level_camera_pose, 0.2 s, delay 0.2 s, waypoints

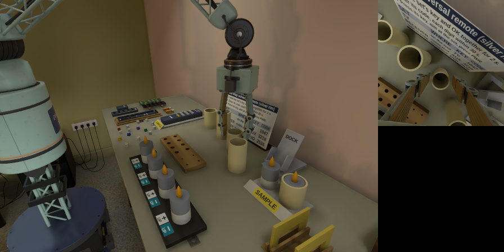R 152 362 707, 0 100 0, 81 0 -58, 76. Base. Camera 430, -2 42 91, 100 6 0
R538591427500600500581500442076 B500500500

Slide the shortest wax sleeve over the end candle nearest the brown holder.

B501500500
